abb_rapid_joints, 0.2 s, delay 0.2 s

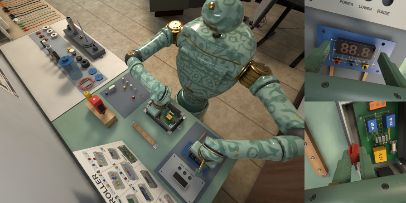R joints 96 10 -78 90 -140 127 124, 489 5 945, -1 0 -100, -100 0 1, 15. L joints 113 53 -107 103 124 -97 78, 514 284 905, 0 1 -100, 0 -100 -1, 86. Torso joints 245. Base. Camera 739 198 1616, -36 -35 -86, -70 72 0
T_ROB_R: MoveAbsJ [96.3,9.7,-77.6,89.5,-140.4,126.8,123.7], vmax, fine, tool0;
T_ROB_R: g_MoveTo 15.2;
T_ROB_L: MoveAbsJ [113.1,53.3,-106.7,102.6,124.3,-97.5,77.7], vmax, fine, tool0;
T_ROB_L: g_MoveTo 85.9;
Set_torso [245.3];
Set_base [0.0,0.0,0.0];

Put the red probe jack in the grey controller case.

T_ROB_R: MoveAbsJ [95.1,9.8,-78.0,89.5,-140.9,125.8,124.1], vmax, fine, tool0;
T_ROB_R: g_MoveTo 0.2;
Set_base [0.1,0.1,0.0];
